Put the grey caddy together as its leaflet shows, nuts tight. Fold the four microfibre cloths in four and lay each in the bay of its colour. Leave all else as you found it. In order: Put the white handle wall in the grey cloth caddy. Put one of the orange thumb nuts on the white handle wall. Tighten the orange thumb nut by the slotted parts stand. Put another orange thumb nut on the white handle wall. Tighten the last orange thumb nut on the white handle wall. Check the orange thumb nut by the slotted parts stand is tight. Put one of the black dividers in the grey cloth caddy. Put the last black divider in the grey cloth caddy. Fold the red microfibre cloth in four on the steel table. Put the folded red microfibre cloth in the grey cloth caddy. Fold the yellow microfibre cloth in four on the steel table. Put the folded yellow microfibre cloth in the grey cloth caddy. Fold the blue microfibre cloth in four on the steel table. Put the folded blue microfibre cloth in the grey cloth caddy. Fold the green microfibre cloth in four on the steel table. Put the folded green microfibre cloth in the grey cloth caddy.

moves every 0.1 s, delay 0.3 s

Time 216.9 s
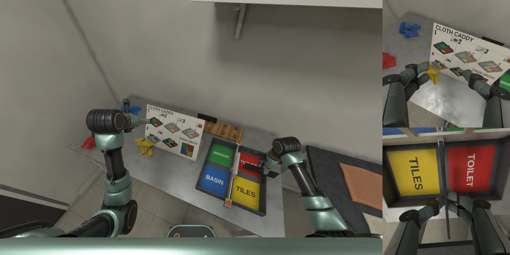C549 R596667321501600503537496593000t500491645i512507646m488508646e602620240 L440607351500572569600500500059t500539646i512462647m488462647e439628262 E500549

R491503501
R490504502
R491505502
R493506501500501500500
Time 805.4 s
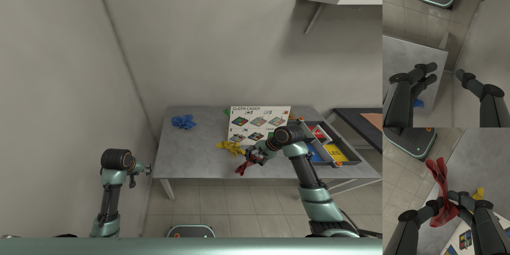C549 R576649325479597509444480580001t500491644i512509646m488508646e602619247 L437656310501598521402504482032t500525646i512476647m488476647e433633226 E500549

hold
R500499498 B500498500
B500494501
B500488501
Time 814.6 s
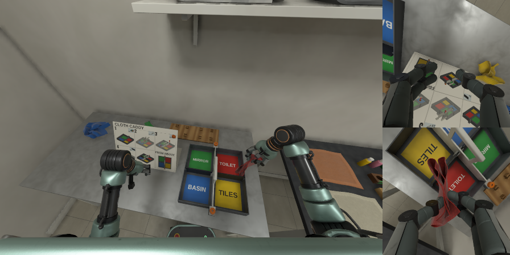C549 R576651325479598508443482580001t500491644i512509646m488508646e600621247 L437656310500598521402504483032t500525646i512476647m488476647e433633226 E500549

R498521501496500495500
R497520504497500496500
R495519507498500496500
R492517510498500496500
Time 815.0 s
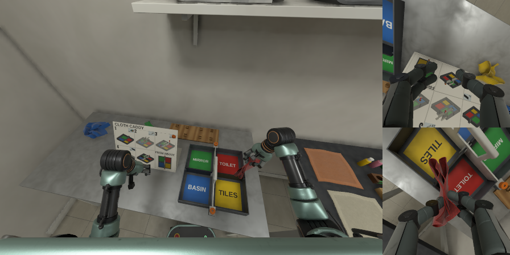C549 R577659325486599501443491582001t500491644i512509646m488508646e591625249 L437656310500598521402504483032t500525646i512476647m488476647e433633226 E500549

R490516511498500497500t500508497i500494498
R490513513498500498500t500510495i500492497m500492496
R490513513498500498500t500507497i500495498m500494498
R489512514498500499500
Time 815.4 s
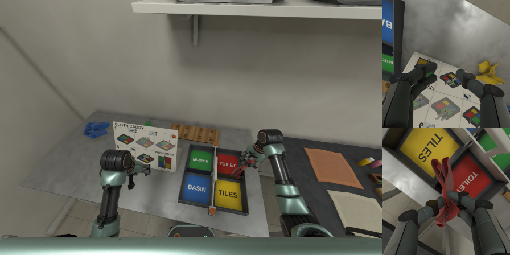C549 R574667328491600497443497582001t500491644i512509645m488508646e580627253 L437656310500598521402504483032t500525646i512476647m488476647e433633226 E500549

R489512514498500499500
R490512514498500499500
R489512514i500494498
R491510511499500500500
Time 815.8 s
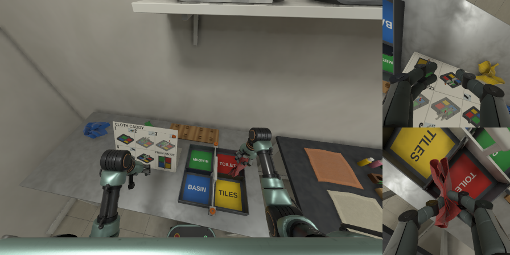C549 R570673334492600494442501582001t500491644i512509646m488508646e573627260 L437656310500598521402504483032t500525646i512476647m488476647e433633226 E500549

R494507508499500500500
R497503504
hold
R500499499
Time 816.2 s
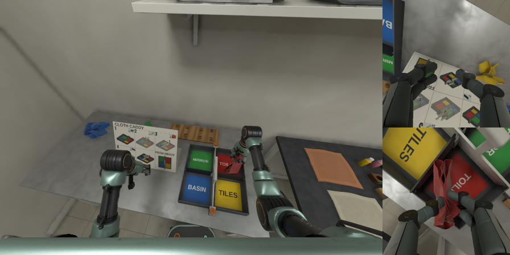C549 R567678339493599491442503582001t500490644i512509646m488508646e568626265 L437656310500598521402504483032t500525646i512476647m488476647e433633226 E500549

hold
hold
hold
R498503503
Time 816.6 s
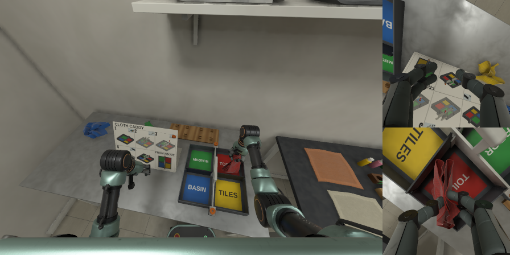C549 R566678340493599491442503582001t500490644i512509646m488508646e568625266 L437656310500598521402504483032t500525646i512476647m488476647e433633226 E500549

R496507506
R493510509499500501500
R491512511
R491513513499500501500
R492513512499500501500
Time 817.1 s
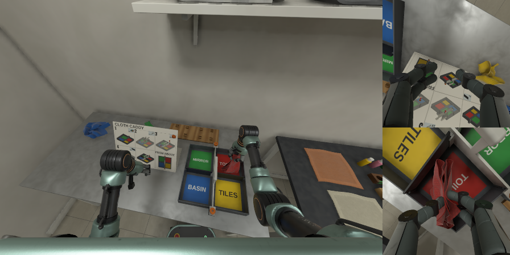C549 R565680342493599491442503582001t500490644i512509646m488508646e566624268 L437656310500598521402504483032t500525646i512476647m488476647e433633226 E500549

R492513511t500509496m500493497
R492514511500501502500t500508497m500494498
R492515510499501502500
R493515510499500502500t500510496i500493497m500492497
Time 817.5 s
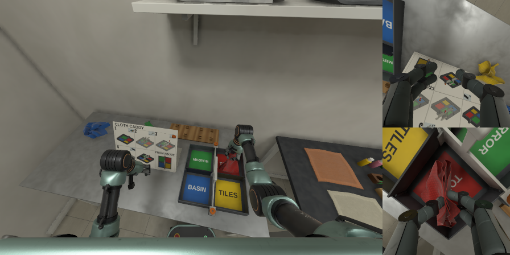C549 R561686347491599489442504582001t500490644i512509646m488508646e564621275 L437656310500598521402504483032t500525646i512476647m488476647e433633226 E500549

R493515510499500502500t500512494i500491496m500490495
R494515510t500514493i500489496m500488495
R494512508500500501500t500516492i500487495m500487494
R495508505500500501500t500518491i500486494m500486494
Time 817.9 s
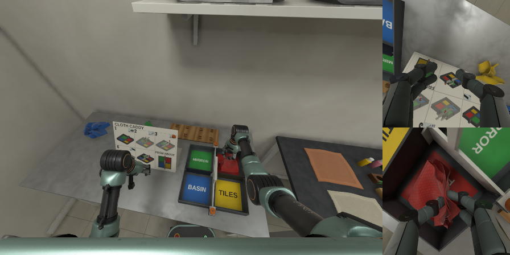C549 R558692351489599487443504582001t500491645i512509646m488508646e563617281 L437656310500598521402504483032t500525646i512476647m488476647e433633226 E500549

R497503502500500501500t500516491i500487494m500487494
R499501500t500510495i500492497m500491497
Rt500508497i500494498m500494498
hold
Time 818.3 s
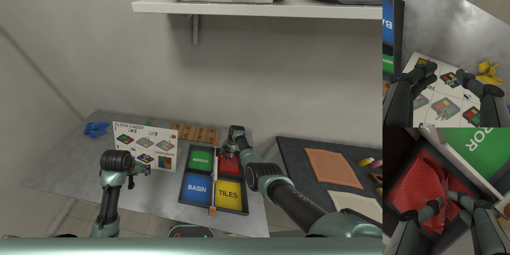C549 R556697355487598486443504582000t500491645i512508646m488507646e562610289 L437656310500598521402504483032t500525646i512476647m488476647e433633226 E500549

R500498498m500493497
R500498496499500501500
R500499495498500503500
R501499494498500503500
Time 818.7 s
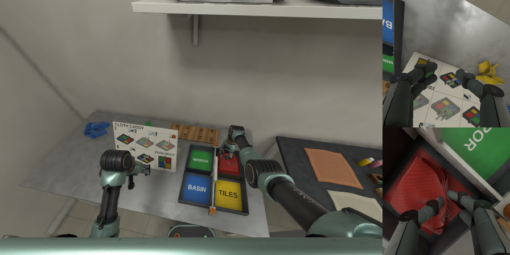C549 R556698356487598486443504582001t500490645i512509646m488508646e561609290 L437656310500598521402504483032t500525646i512476647m488476647e433632226 E500549

R501499494499500503500
R501499494499500503500
R501499494498500503500
hold
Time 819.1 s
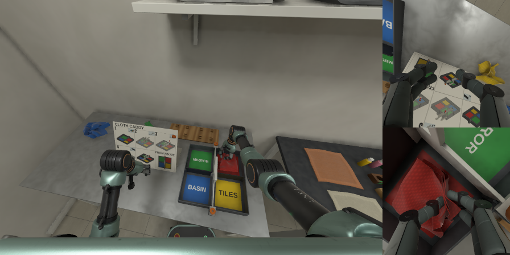C549 R556698354484597484443504582001t500490645i512509646m488508646e562609290 L437656310500598521402504483032t500525646i512476647m488476647e433632226 E500549

hold
hold
R499498498
R499497499t500507497i500495498m500495498
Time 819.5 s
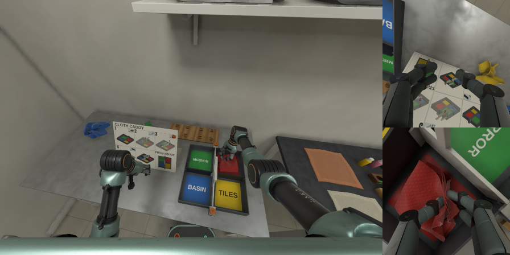C549 R556698352480596482443503582001t500490645i512509646m488508646e563609290 L437656310500598521402504483032t500525646i512476647m488476647e433632226 E500549

Rt500500499i500501499m500501499
R499498499t500496500i500503500m500505500
R499498499t500490500i500509500m500510500
R499498500t500490501i500509501m500510501
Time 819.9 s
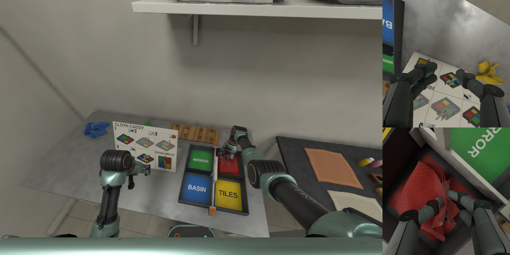C549 R556698353480596482443503582001t500490645i512509646m488508646e563609290 L437656310500598521402504483032t500525646i512476647m488476647e433632226 E500549

Rt500494500i500506500m500507500
Rt500498500m500503500
hold
hold
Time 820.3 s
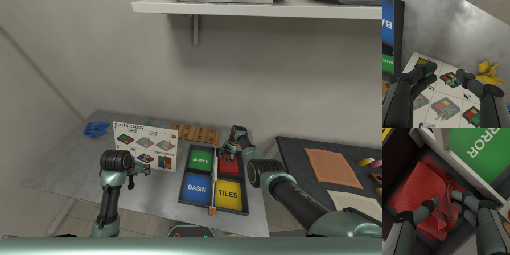C549 R555698353480596482443503582020t500481645i512518647m488518646e563608290 L437656310500598521402504483032t500525646i512476647m488476647e433632226 E500549

R500498498
R499497499
R497494503
R494489507500500499500
R493484511
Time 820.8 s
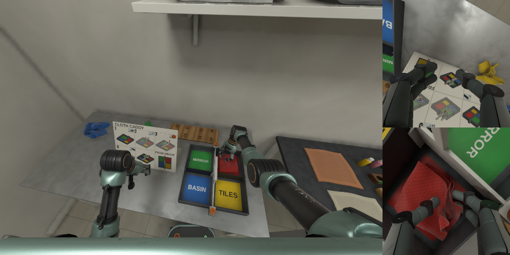C549 R555697353480596482443503582021t500481645i512518646m488518646e563609290 L437656310500598521402504483032t500525646i512476647m488476647e433633226 E500549

R493482510
R496479509502500501500
R499478504503500501500
R503477499504500501500
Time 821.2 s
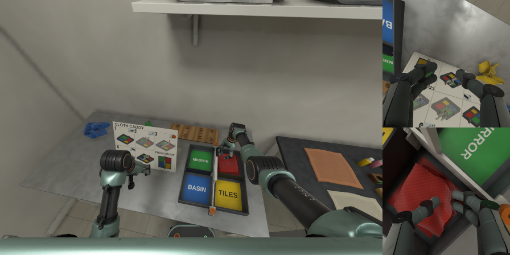C549 R553693357481597482443504582021t500481645i512518646m488518646e562605294 L437656310500598521402504483032t500525646i512476647m488476647e433632226 E500549

R505476497504500501500
R506476495505500501500
R506476496505500501500
R506477496504500502500
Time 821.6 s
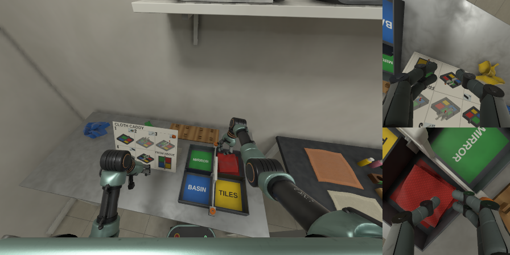C549 R553685359480597486443500582021t500481645i512518646m488518646e562609289 L437656310501598521402504483032t500525646i512476647m488476647e433632225 E500549

R506477496504500502500
R505481496504500501500
R503486496503500501500
R502492498
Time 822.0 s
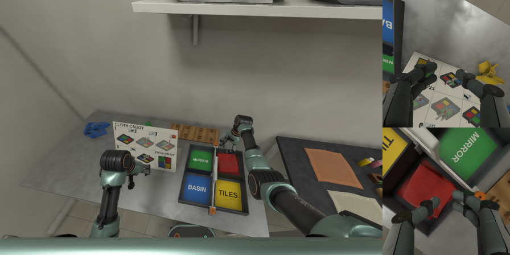C549 R555675358478597493443493582021t500481645i512518646m488518646e565616281 L437656310500598521402504483032t500525646i512476647m488476647e433632226 E500549

hold
hold
hold
hold
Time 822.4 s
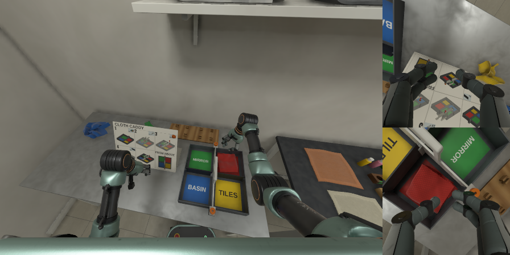C549 R557670357477597497443490581021t500481645i512518646m488518646e567618280 L437656310500598521402504483032t500525646i512476647m488476647e433633226 E500549

R502494491501504500500
R504489483503509499500
R507485474504514499500
R508482469504516500500
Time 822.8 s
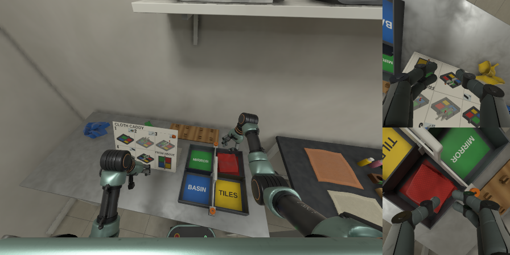C549 R557670357477597496443490582021t500481645i512518646m488518646e567618278 L437656310500598521402504483032t500525646i512476647m488476647e433632226 E500549

R508481467504516500500
R508482467504516500500
R507482468504517500500
R508481468504517499500
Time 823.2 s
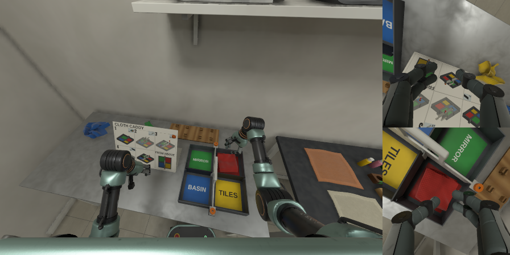C549 R559664347478597506460485590021t500481645i512518646m488518646e572626264 L437656310501598521402504483032t500525646i512476647m488476647e433633226 E500549

R507481468503517499500
R507482469503516500500
R506485474503513500500
R505489480503510500500
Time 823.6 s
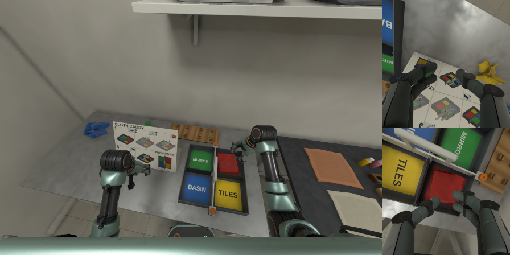C549 R563656334482597517482479596021t500481645i512518646m488518646e579629249 L437656310500598521402504483032t500525646i512476647m488476647e433633226 E500549

R503494489
R501497496500502500500
hold
R499499500
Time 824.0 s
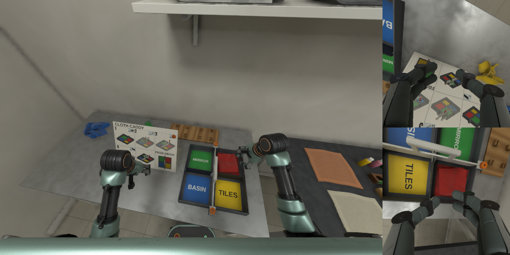C549 R565651325486596524499475597021t500481645i512518646m488518646e585629240 L437656310500598521402504483032t500525646i512476647m488476647e433633226 E500549

B499500500
B493503500
B480507500
B466512500
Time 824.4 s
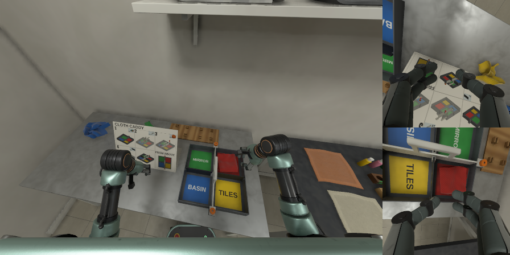C549 R565651325486596524500476597021t500481645i512518646m488518646e585629240 L437656310500598521402504483032t500525646i512476647m488476647e433633226 E500549

B454516500
B445519500
B440520501
B440520501
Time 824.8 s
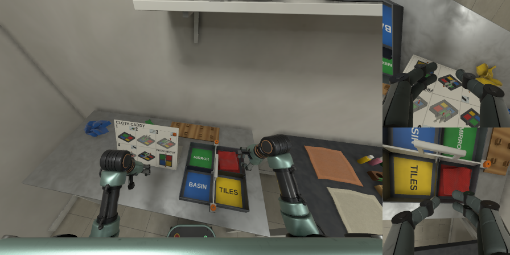C550 R565651323486596523500476597021t500481645i512518646m488518646e584628236 L437656308500598520402504483032t500525646i512476647m488476647e432632222 E500549

B447519500
B457515500
B468511500
B482506500
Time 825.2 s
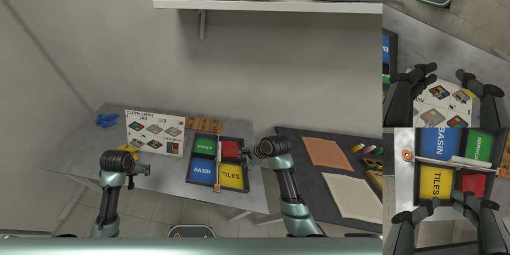C549 R565651325487596524500475597021t500481645i512518646m488518646e584629239 L438656311501598521402504483032t500525646i512476647m488476647e432633225 E500549

B495503500
B501505500
B501510499
B501517498
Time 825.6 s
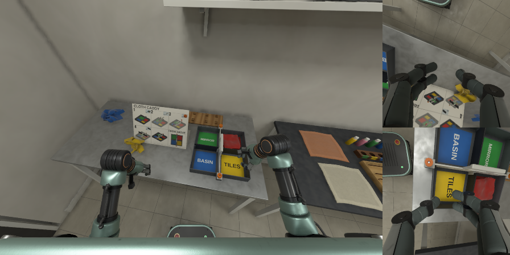C549 R565650326487596525500475597021t500481645i512518646m488518646e586629242 L438656311501598521402504483032t500525646i512476647m488476647e434633228 E500549

B500523497
B500529497
B500533496
B501539496
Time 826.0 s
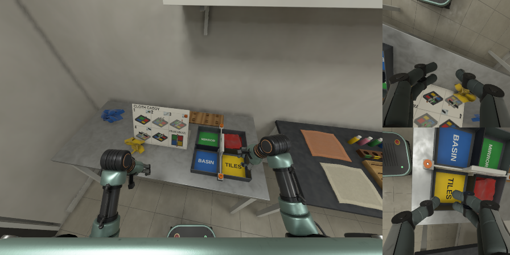C549 R564651325486596524500476597021t500481645i512518646m488518646e583628239 L437656310500598520402504483032t500525646i512476647m488476647e432632225 E500549

B501544495
B502549494
B502553493
B502557493
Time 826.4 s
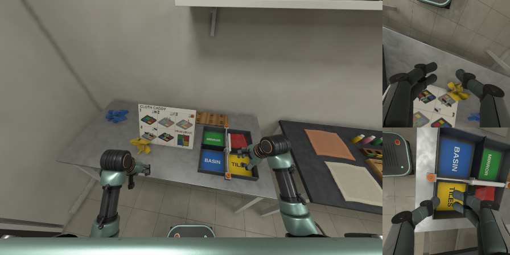C549 R565651325486596524500476597021t500481645i512518646m488518646e582629240 L437656310500598521402504483032t500525646i512476647m488476647e430633227 E500549

B501562493
B501564493
B502569492
B502570492
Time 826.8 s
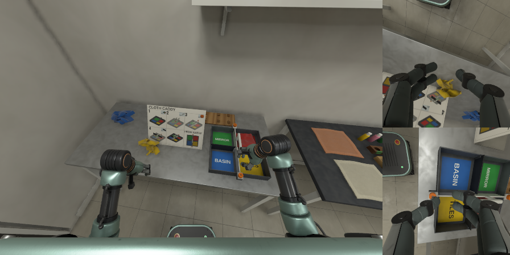C549 R565651325486596524500476597021t500481645i512518646m488518646e582629240 L437656310500598521402504483032t500525646i512476647m488476647e430633226 E500549

B502574492
B502577491
B503576491
B503578491
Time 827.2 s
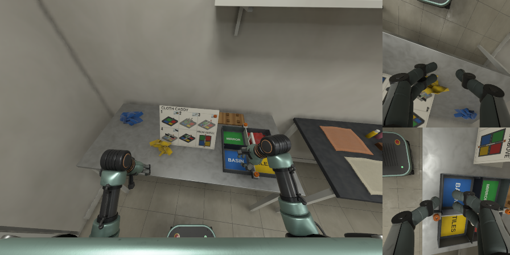C549 R565651325486596524500476597021t500481645i512518646m488518646e580629240 L437656310500598521402504483032t500525646i512476647m488476647e428633227 E500549

B503579491
B502580491
B502580491
B502577491
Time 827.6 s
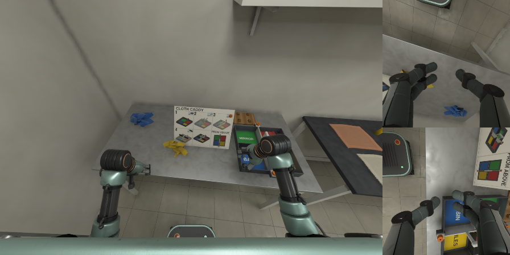C549 R565651325486596524500476597021t500481645i512518646m488518646e581629240 L437656310500598521402504483032t500525646i512476647m488476647e429633227 E500549

B503578491
B502576491
B502573491
B502570492
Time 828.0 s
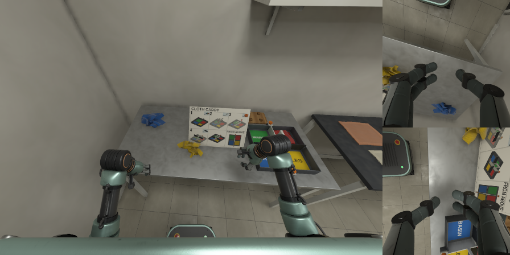C549 R565651325487596524500476597021t500481645i512518646m488518646e581629240 L438656310501598521402504483032t500525646i512476647m488476647e429633227 E500549

B502569492
B502565493
B502562493
B502557493
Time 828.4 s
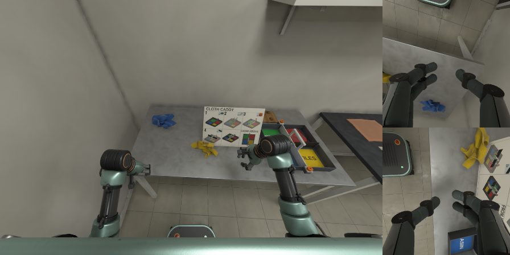C549 R565651325486596524500476597021t500481645i512518646m488518646e582629240 L437656310501598521402504483032t500525646i512476647m488476647e430633227 E500549

B502555493
B501549494
B501544495
B501539496
